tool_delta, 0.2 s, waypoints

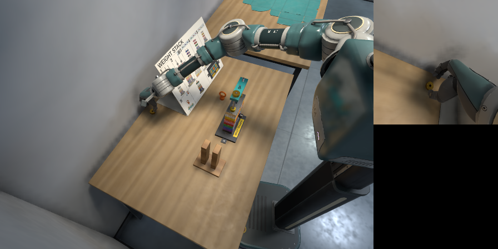R -210 815 668, 0 100 0, -79 0 61, 39, tips 15 20 124, 23 74 125, 7 74 125, -10 40 66, -21 39 59. Base. Camera 868, -3 82 57, 100 4 0

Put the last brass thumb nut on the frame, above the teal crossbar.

R494501527500500500501t501500500r500500500l500500500 B500500500
